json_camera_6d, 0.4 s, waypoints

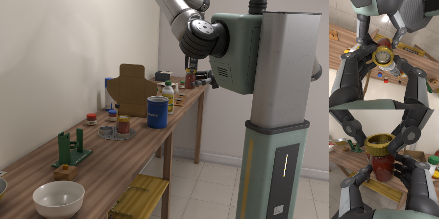R 132 -135 1711, -97 21 -13, -19 -30 93, 47, tips 0 -35 145, 23 31 146, 0 30 146, -23 30 146. L 130 -199 1686, -7 95 31, 0 31 -95, 46, tips 0 30 144, 23 -25 146, 0 -34 147, -23 -24 145. Base. Camera 590, 4 -95 -29
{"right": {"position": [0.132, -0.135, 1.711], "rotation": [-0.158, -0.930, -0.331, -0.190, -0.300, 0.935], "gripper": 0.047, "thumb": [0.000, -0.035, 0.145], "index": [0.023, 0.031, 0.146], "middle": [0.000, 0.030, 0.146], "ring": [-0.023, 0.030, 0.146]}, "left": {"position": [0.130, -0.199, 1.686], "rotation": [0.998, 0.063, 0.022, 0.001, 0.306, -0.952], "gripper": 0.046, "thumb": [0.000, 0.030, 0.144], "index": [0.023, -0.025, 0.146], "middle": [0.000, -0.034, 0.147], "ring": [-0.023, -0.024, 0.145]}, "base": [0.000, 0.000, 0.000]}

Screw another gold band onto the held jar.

{"right": {"position": [0.132, -0.137, 1.711], "rotation": [-0.154, -0.931, -0.332, -0.190, -0.302, 0.934], "gripper": 0.033, "thumb": [0.000, -0.003, 0.135], "index": [0.023, 0.011, 0.141], "middle": [0.000, 0.012, 0.141], "ring": [-0.023, 0.013, 0.142]}, "left": {"position": [0.130, -0.195, 1.688], "rotation": [0.998, 0.063, 0.022, 0.001, 0.306, -0.952], "gripper": 0.031, "thumb": [0.000, 0.001, 0.133], "index": [0.023, -0.012, 0.142], "middle": [0.000, -0.007, 0.139], "ring": [-0.023, -0.011, 0.141]}, "base": [0.000, 0.000, 0.000]}
